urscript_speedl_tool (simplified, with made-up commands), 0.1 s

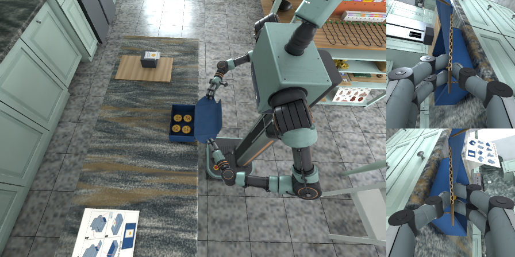R 138 916 688, -38 28 -88, -30 -94 -16, 0, tips 0 -6 145, 12 8 146, -12 7 146. L 127 916 378, -33 27 90, 29 94 -17, 0, tips 0 7 145, 12 -8 146, -12 -7 147. Base. Camera 1910, 3 89 45, 100 -3 0

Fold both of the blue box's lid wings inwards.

right: speedl(in_tool([0.006, 0.048, 0.012, 0.65, 0.01, -0.29]), a=5)
right: rq_move(255)
right: set_thumb([0.000, 0.000, 0.000])
right: set_index([0.000, 0.000, 0.000])
right: set_middle([0.000, 0.000, 0.000])
left: speedl(in_tool([0.003, -0.044, 0.010, -0.65, 0.00, 0.30]), a=5)
left: rq_move(254)
left: set_thumb([0.000, 0.000, 0.000])
left: set_index([0.000, 0.000, 0.000])
left: set_middle([0.000, 0.000, 0.000])
set_base([0.000, 0.000, 0.00])
